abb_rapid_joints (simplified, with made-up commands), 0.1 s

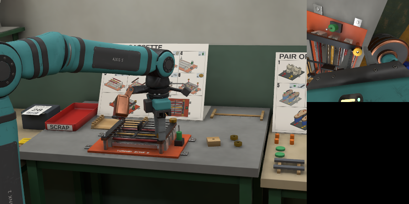R joints 8 -4 108 0 76 -146, 600 -79 71, 0 0 -100, -67 -74 0, 34. Camera -598 -880 598, 79 54 -28, 55 -83 -4
MoveAbsJ [8.3,-4.4,108.5,0.0,75.7,-145.9], v10, fine, tool0;
g_MoveTo 34.1;

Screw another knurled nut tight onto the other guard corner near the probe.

MoveAbsJ [8.4,-4.3,108.3,0.0,75.9,-145.5], v10, fine, tool0;
g_MoveTo 0.1;
